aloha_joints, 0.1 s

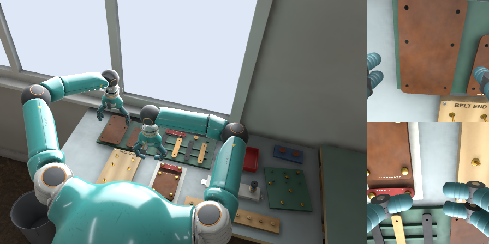R joints 119 34 -74 102 95 -90 4, 419 47 107, -1 0 -100, 0 100 0, 31, tips 0 -25 130, 12 23 131, -12 23 130. L joints 121 68 -98 83 -75 77 -51, 594 268 86, 1 1 -100, 1 -100 -1, 107, tips 0 63 146, 12 -62 146, -12 -62 146. Torso joints 370. Base. Camera -372 -207 1158, 69 12 -71, 23 -97 7
[2.118, 1.195, -1.704, 1.454, -1.310, 1.340, -0.896, 0.85, 0.000, 0.063, 0.146, 0.012, -0.062, 0.146, -0.012, -0.062, 0.146, 2.073, 0.600, -1.296, 1.789, 1.660, -1.574, 0.069, 0.24, 0.000, -0.025, 0.130, 0.012, 0.023, 0.131, -0.012, 0.023, 0.130, 0.370, 0.000, 0.000, 0.000]

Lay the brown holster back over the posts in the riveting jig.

[2.105, 1.193, -1.705, 1.455, -1.317, 1.325, -0.895, 0.85, 0.000, 0.063, 0.145, 0.012, -0.062, 0.146, -0.012, -0.062, 0.146, 2.043, 0.683, -1.289, 1.740, 1.652, -1.586, -0.067, 0.24, 0.000, -0.024, 0.129, 0.012, 0.023, 0.131, -0.012, 0.023, 0.130, 0.370, 0.000, 0.000, 0.000]
